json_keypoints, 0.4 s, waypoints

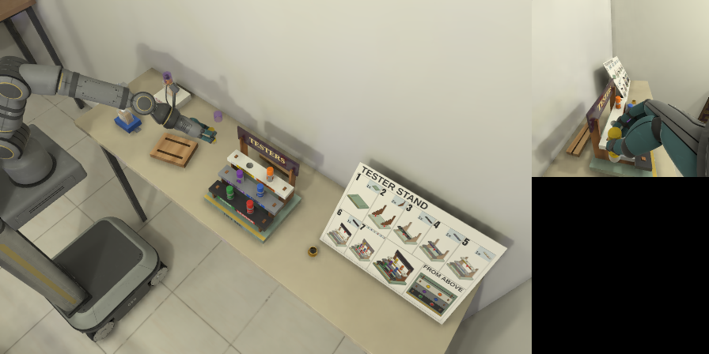R 472 -434 238, 68 -11 -72, -19 -98 -3, 15, tips 12 27 105, 19 54 105, 3 53 103. Base. Camera -44 -1075 1171, 44 35 -83, 63 -77 0
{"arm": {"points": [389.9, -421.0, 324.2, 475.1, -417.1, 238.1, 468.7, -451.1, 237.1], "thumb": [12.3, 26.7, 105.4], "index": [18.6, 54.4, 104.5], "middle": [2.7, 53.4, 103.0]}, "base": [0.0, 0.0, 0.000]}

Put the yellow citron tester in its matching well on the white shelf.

{"arm": {"points": [416.3, -521.0, 291.6, 500.7, -530.6, 206.2, 495.8, -550.6, 206.1], "thumb": [12.6, 39.0, 102.1], "index": [18.7, 49.1, 102.8], "middle": [3.2, 47.8, 100.4]}, "base": [-0.1, -0.1, 0.000]}
